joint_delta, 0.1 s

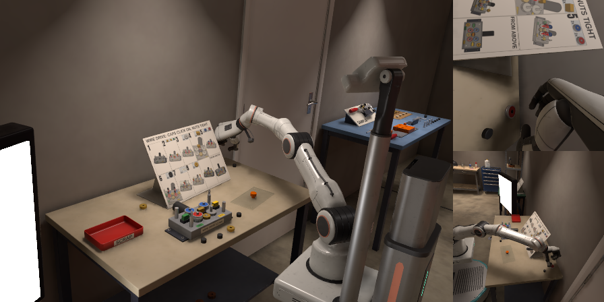R joints 33 54 39 19 58 -112, 849 -405 77, 34 -43 -84, 78 62 -1, 25, tips 23 34 154, 24 98 156, 9 61 106, -14 57 94, -31 55 84. Torso joints 355. Base. Camera -326 1218 794, 55 -77 -34, -80 -60 6

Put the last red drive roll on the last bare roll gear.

R494538482538456472501t500500500i500500500m500500500r500500500l500500500 B500500500
